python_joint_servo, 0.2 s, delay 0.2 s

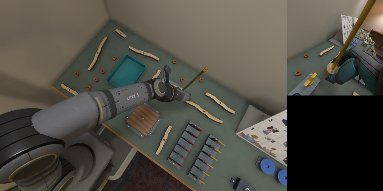R joints -1 27 -19 106 -55 21 125, 548 -185 169, 42 5 -91, 13 -99 1, 26, tips 13 18 105, 19 57 105, 3 57 105. Torso joints 572. Base. Camera 333 -130 729, 19 13 -97, 56 -83 0
arm.servo_j([-0.013, 0.477, -0.330, 1.852, -0.959, 0.372, 2.183])
arm.gripper.move(0.026)
arm.move_thumb(0.013, 0.018, 0.105)
arm.move_index(0.019, 0.057, 0.105)
arm.move_middle(0.003, 0.057, 0.105)
torso.move(0.572)
base.move(0.000, 0.000, 0.000)

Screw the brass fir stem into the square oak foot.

arm.servo_j([0.059, 0.438, -0.317, 1.900, -0.979, 0.251, 2.077])
arm.gripper.move(0.011)
arm.move_thumb(0.015, 0.038, 0.099)
arm.move_index(0.018, 0.043, 0.101)
arm.move_middle(0.003, 0.051, 0.103)
base.move(0.000, 0.000, -0.001)
